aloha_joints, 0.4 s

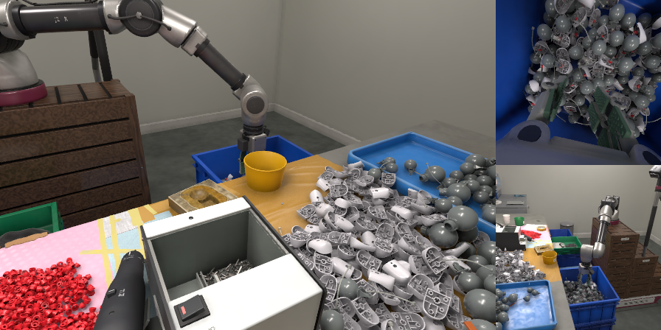R joints -62 78 54 0 48 -31, 669 532 632, 0 0 -100, 100 4 0, 50. Camera 1377 51 1131, -73 48 -48, 53 84 3
[-1.075, 1.360, 0.936, 0.005, 0.841, -0.537, 0.44]

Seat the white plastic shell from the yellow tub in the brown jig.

[-1.076, 1.299, 0.986, 0.000, 0.848, -0.595, 0.44]
